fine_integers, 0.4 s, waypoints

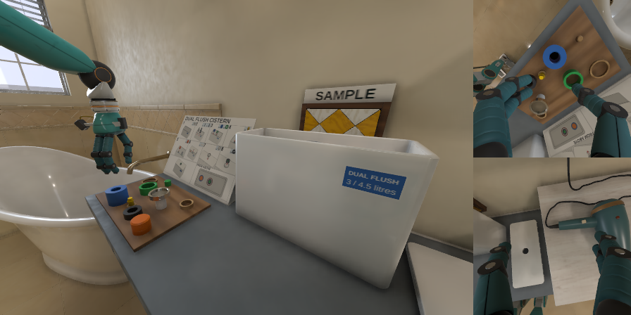R 457 -246 1115, 58 -1 -81, -2 -100 0, 126, tips 0 -75 146, 12 74 147, -12 74 147. L 236 629 922, 2 -1 -100, 66 75 0, 62, tips 0 40 145, 12 -39 146, -12 -39 146. Base. Head 46 17. Camera 173 67 1078, 67 68 -30, 72 -70 0
45678,-24648,111525,29869,-274,9607,12610,0,-7495,14556,1152,7366,14673,-1152,7365,14673,23630,62938,92164,10961,29211,-48,6214,0,3993,14509,1152,-3935,14635,-1151,-3927,14630,0,0,0,7975,3000

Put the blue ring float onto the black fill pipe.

45708,-24647,111493,29867,-278,9596,12610,0,-7487,14560,1151,7360,14675,-1152,7360,14675,21554,65979,87485,10275,29409,73,6264,0,3978,14506,1151,-3898,14635,-1152,-3890,14630,1,-1,0,7950,3000
